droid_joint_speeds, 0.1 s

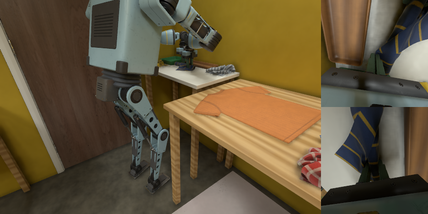R joints 70 16 -70 82 54 -92 -15, 483 -60 816, 0 1 -100, 96 -26 0, 21. L joints 73 4 -57 56 45 -92 -64, 566 60 825, 0 0 -100, -96 27 0, 2. Torso joints 476. Base. Camera -597 -796 1127, 63 63 -44, 69 -73 -6

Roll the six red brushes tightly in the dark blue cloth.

[0.00, 0.00, 0.00, 0.00, 0.00, 0.00, 0.00, 0.82, -0.01, 0.00, 0.00, -0.01, 0.00, 0.01, 0.00, 0.97, 0.000, 0.000, 0.000, 0.00]
